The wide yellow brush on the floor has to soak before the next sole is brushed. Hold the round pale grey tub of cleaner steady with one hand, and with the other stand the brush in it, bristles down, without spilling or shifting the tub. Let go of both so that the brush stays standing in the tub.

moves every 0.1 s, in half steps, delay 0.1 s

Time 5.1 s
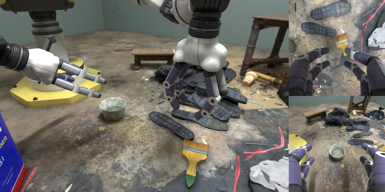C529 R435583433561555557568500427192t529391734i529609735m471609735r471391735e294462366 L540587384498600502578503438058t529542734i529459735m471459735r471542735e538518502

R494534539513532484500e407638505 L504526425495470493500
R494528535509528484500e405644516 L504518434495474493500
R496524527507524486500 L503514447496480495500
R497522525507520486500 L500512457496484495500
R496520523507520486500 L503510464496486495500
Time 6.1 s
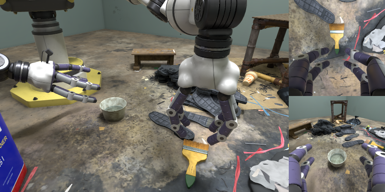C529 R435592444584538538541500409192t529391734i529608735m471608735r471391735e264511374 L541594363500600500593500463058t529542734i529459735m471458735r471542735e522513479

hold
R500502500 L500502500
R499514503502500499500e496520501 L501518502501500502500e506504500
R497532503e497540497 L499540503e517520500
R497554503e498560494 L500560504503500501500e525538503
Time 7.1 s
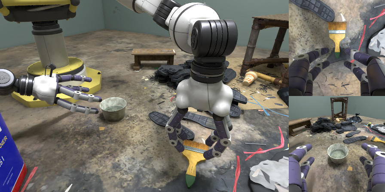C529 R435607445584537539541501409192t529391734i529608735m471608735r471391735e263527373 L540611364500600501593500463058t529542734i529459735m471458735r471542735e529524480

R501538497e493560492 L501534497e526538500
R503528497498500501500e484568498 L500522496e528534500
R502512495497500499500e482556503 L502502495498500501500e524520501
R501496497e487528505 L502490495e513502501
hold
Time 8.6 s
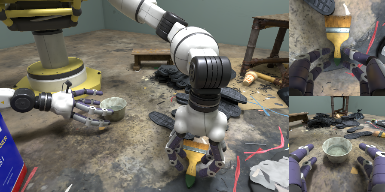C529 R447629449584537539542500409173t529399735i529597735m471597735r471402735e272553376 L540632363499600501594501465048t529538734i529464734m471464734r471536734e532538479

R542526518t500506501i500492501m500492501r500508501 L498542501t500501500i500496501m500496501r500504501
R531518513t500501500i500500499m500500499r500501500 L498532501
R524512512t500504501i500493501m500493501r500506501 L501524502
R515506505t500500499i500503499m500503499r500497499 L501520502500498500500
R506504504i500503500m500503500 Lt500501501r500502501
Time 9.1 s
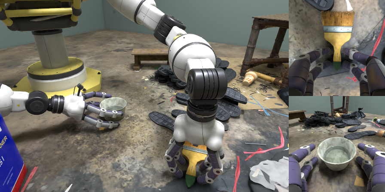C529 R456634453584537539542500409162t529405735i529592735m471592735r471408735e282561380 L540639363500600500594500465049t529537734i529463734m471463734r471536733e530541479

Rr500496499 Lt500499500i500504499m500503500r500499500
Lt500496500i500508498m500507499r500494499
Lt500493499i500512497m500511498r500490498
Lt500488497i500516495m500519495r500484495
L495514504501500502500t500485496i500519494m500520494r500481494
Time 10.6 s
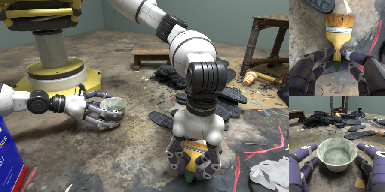C529 R457634454585537538541500409155t529411734i529592735m471592735r471411734e282563382 L540635363500600500593500464014t529522730i529483729m471474732r471527732e533540481

R500504500t500502500i500495500m500495500r500506500 L481406527487528510500
Rt500503500i500495500m500495500r500506500 L473410535486534512500t500494499i500506499m500514496r500486496
Rt500504500i500495500m500495500r500506500 L468412543487534516500t500493499i500507499m500508499
Rt500504500i500495500m500495500r500506500 L469430540491528516500t500507505i500489508m500490507r500510507
Rt500504500i500495500m500495500r500506500 L482464525496518512500t500507506i500490508m500491507r500508507
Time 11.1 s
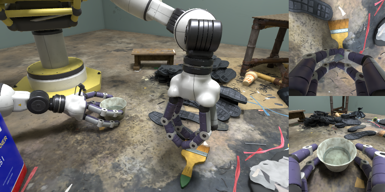C529 R457634453585538538541500409143t529415734i529583735m471583735r471421734e282563381 L533609371492599486581498441000t529515729i529492727m471489728r471511728e547536498

Rt500504500i500495500m500495500r500506500 Lt500504504i500494506m500495505r500505505
Rt500504500i500495500m500495500r500506500 L498506501t500497501i500502501m500501501r500498501
Rt500504500i500495500m500495500r500506500 Lt500495500i500505500m500505500r500495500
R500500500t500504500i500495500m500495500r500506500 L500500500500500500500t500495500i500505500m500505500r500495500
Rt500504500i500500501m500495500r500505500 Lt500495500i500505500m500504500r500496500
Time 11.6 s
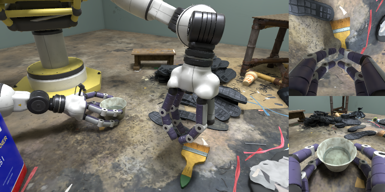C529 R457634453585537538541500409130t529421734i529576735m471576734r471430734e282563382 L531606373488598486578501437006t529518735i529486735m471484734r471515734e549535502

Rt500500501i500501500m500495500r500505500 Lt500499500i500499500m500500501r500499500
Rt500499500m500495500r500505500 L502508495502498499500t500513500i500483500m500485500r500516500
Rm500495500r500505500 L506520489504494499500t500523500i500473500m500476500r500525500
Rm500495500r500500501 L509534484507492495500
Rm500499500r500499500 L510542481506490493500
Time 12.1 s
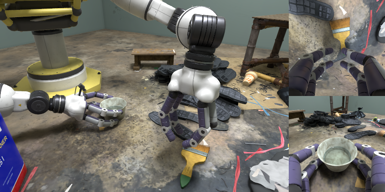C529 R457634453585537538541500409130t529422734i529578735m471569734r471435734e282563382 L532608372488598487579501438029t529529735i529474735m471473735r471526734e548535500

Rt500506500i500493500m500494500r500507500 L511546474508490493500r500504500
Rt500511500i500486500m500487499r500514498 L513550473508488493500
Rt500514500i500482500m500482499r500519498 L512554471510486492500
Rt500511500 L513554473509486490500
L510554477507488491500
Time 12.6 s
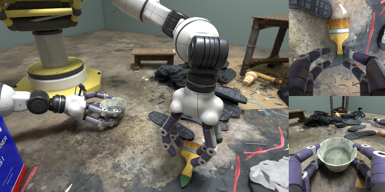C529 R457634453585537538541500409123t529426734i529574735m471566734r471437734e282563382 L535620366493600494585503447050t529538735i529462735m471462735r471537734e540537489

L509552484504488490500
L504548490503490490500
Rm500485498 L503540492503494492500
L502534495
L501530497
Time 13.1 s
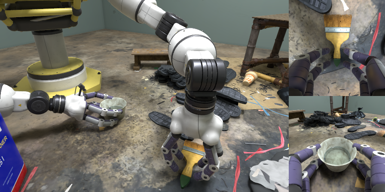C529 R457634453585537538541500409120t529427734i529573735m471565735r471438734e282563382 L537633362499600501589502455050t529538735i529462735m471462735r471537734e532538479

L500526500
L501522502
L501516502
L502514499
hold
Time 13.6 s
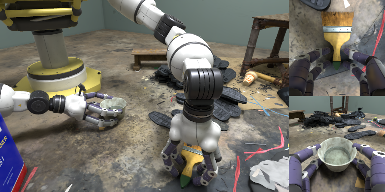C529 R457634453585537538541500409120t529427734i529573735m471565734r471438734e282563382 L537639362500600501589501455050t529538735i529462735m471462735r471537734e530540479

L500506500
hold
Lr500501501
L500506500500498500500t500499500i500501500m500501500r500500501
Lt500495500i500505500m500505500r500496500
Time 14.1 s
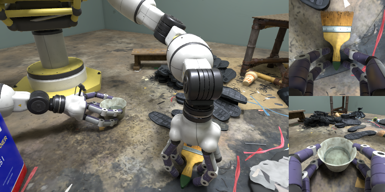C529 R457634453585537538541500409120t529427734i529573735m471565734r471438734e282563382 L537639362500600500589500455050t529538734i529462735m471462734r471537734e530541479

L500504500r500495500
Lt500495500i500505500
Lt500495500i500505500m500505500r500496500
Lt500495500i500505500r500496500
Lt500495500i500505500m500505500r500496500
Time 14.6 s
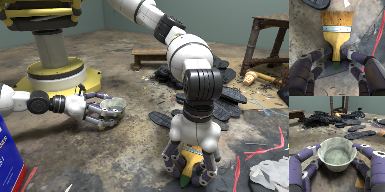C529 R457634453585537538541500409120t529427734i529573735m471565734r471438734e282563382 L537639362500600500589500455036t529531734i529469735m471468734r471531734e530541479

Lt500495500i500505500m500504500r500496500
L499504503500500500500t500495500i500505500m500505500r500496500
Lt500495500i500505500m500500501r500496500
Lt500499500i500500499m500499500r500501500
Lt500494498i500510497m500510497r500491497
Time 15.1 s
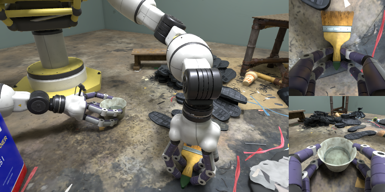C529 R457634453585537538541500409120t529427734i529573735m471565734r471438734e282563382 L537639362500600500589500455025t529524735i529474735m471471735r471528735e530541479

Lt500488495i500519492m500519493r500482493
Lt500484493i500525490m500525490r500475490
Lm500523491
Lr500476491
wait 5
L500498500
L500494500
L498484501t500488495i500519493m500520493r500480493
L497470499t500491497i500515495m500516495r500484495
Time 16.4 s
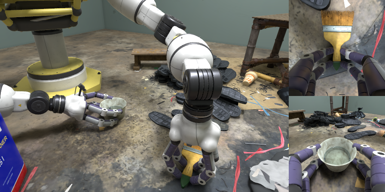C529 R457634453585537538541500409120t529427734i529573735m471565734r471438734e282563382 L537639362500600500589500455021t529523734i529477734m471473734r471526734e530541479

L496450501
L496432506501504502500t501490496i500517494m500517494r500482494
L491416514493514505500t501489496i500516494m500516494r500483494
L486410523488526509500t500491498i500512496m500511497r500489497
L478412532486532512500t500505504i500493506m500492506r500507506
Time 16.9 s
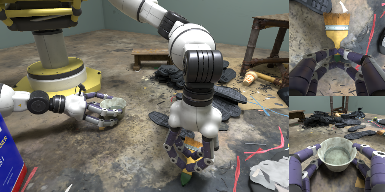C529 R457634453585537538541500409120t529427734i529573735m471565734r471438734e282563382 L536625363500600497588499452000t530514730i529491729m471488729r471510729e536537483

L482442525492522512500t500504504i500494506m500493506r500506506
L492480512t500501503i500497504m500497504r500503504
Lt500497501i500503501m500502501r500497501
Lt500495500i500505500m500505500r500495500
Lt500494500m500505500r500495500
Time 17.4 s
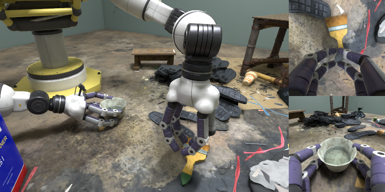C529 R457634453585537538541500409120t529428734i529573735m471565734r471438734e282563382 L533613367494599490580499440003t530515735i529486735m471483735r471515735e544535493

R500500500 L500504500t500509500i500489500m500493500r500509500
L504516499501496497500t500517499i500477499m500480500r500523500
L509524496503494497500t500524500i500475500m500477500r500525500
L510530494503492497500t500516500
L510532492506490498500i500493500
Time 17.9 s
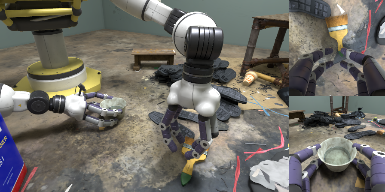C529 R457634453585537538541500409120t529428734i529573735m471565734r471438734e282563382 L534615367494600492581500441035t530530735i529469735m471470735r471530735e543535491

L509536490505488496500
L512540491505488496500
L512542493506488493500
L508542493506488493500
L506538493504488494500
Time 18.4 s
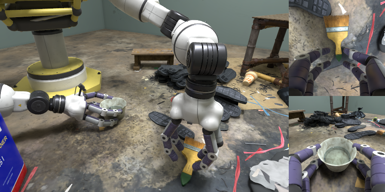C529 R457634453585537538541500409120t529428734i529573735m471565734r471438734e282563382 L537625365497600497586501450049t530538735i529463735m471463735r471538735e538537485

L505534496502490495500
L504532499503494497500
L500528500501496497500
L499524498
L502520499
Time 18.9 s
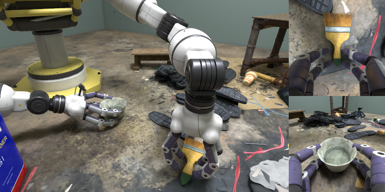C529 R457634453585537538541500409120t529428734i529573735m471565734r471438734e282563382 L538633364499600501590501456050t530538735i529463735m471463735r471538735e533539481

L502518499
L500514500
L500514500
L500510500
L500510500
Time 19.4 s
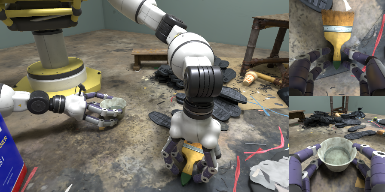C529 R457634453585537538541500409120t529428734i529573735m471565734r471438734e282563382 L538638364500600500590501457050t530538735i529463735m471463735r471538735e532541481

L500508500
L500506500
hold
Lr500501500
hold
Lm500504501r500496501
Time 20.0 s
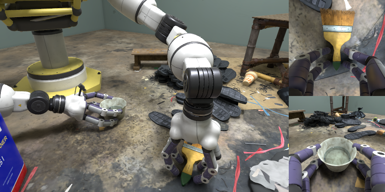C529 R457634453585537538541500409120t529428734i529573735m471565734r471438734e282563382 L538639364500600500590500457050t530538735i529463735m471463734r471537734e532541481

hold
hold
Lm500502501r500498501
Lm500500501r500500501
Lm500499501r500501501
Lr500502501
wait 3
L501504502
L501502502
hold
Lm500500501
L500502500m500502501
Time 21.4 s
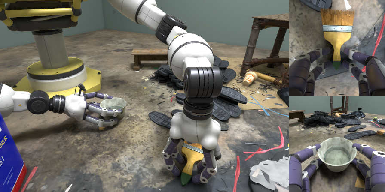C529 R457634453585537538541500409120t529428734i529573735m471565734r471438734e282563382 L538639364500600500590500457050t530538735i529463735m471465737r471535736e532541481

hold
Lr500500501
L501506502m500500499r500499500
L501508502t500498500i500502500
Lt500497500i500503500
L499508503
Li500501500
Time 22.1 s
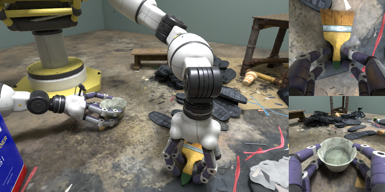C529 R457634453585537538541500409120t529428734i529573735m471565734r471438734e282563382 L538639364500600499590500457045t530535735i529465735m471466736r471535736e532541481

Lm500500501
Lt500505500i500495500m500495501r500505500
Lm500493501r500507500
Lm500492501r500507500
Lm500491501r500507500
Lm500491501r500505501
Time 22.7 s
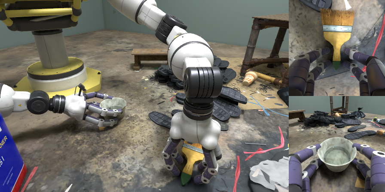C529 R457634453585537538541500409120t529428734i529573735m471565734r471438734e282563382 L538639364500600499590500457054t530539735i529461735m471463736r471539736e532541481

Lr500504501
Lm500493501
hold
hold
L501506502498500501500t500495500i500505500m500507499r500493499
L501506502496500501500m500508499r500492499
